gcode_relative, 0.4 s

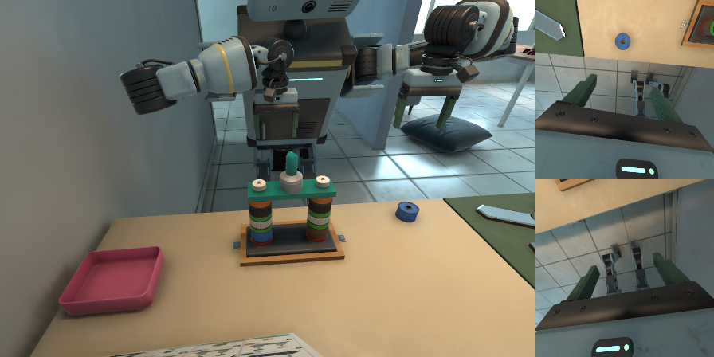R 307 -69 205, 0 0 -100, -1 -100 0, 94. L 410 280 263, 0 0 -100, -12 -99 0, 93. Base. Camera 996 -117 511, -83 3 -56, 5 100 -2

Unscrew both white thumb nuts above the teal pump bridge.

T1 G91 G1 X79.2 Y-33.1 Z11.7 A-0.4 B-0.2 C-2.8 S43.9
T2 G91 G1 X27.8 Y-59.8 Z-5.4 A0.3 B-0.3 C-39.4 S43.5
M100 (base) 0.3 0.0 0.0
